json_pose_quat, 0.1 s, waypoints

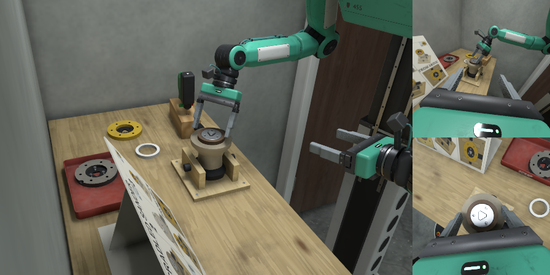R 334 -316 169, 45 20 -87, 40 -92 0, 92. L 300 28 292, -1 -99 -17, -100 0 0, 85. Base. Camera 954 381 710, -56 -65 -52, -77 63 4
{"right": {"position": [0.334, -0.316, 0.169], "rotation": [0.052, -0.948, -0.198, -0.246], "gripper": 0.092}, "left": {"position": [0.300, 0.028, 0.292], "rotation": [0.458, 0.540, -0.541, 0.454], "gripper": 0.085}, "base": [0.000, 0.000, 0.000]}

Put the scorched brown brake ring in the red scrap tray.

{"right": {"position": [0.333, -0.317, 0.160], "rotation": [0.056, -0.947, -0.203, -0.242]}, "left": {"rotation": [0.453, 0.544, -0.539, 0.456]}}
